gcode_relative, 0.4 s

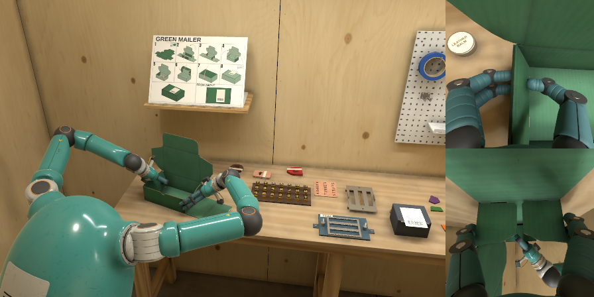R 563 -79 869, -1 79 -62, -100 -2 -1, 126, tips 0 -81 142, 12 79 144, -12 82 142. L 597 122 856, 63 -3 -77, 0 -100 4, 20, tips 0 18 127, 12 -18 128, -12 -18 128. Base. Camera -609 -904 1863, 76 44 -47, 49 -87 -2

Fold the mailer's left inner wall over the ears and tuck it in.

T1 M100 (index) 0.0 1.2 -1.0
T2 G91 G1 X0.5 Y2.0 Z-2.3 A1.5 B-1.0 C1.5 S1.4
T2 M100 (thumb) 0.0 -1.9 -0.3
T2 M100 (index) 0.0 3.1 -0.5
T2 M100 (middle) 0.0 2.9 -0.8
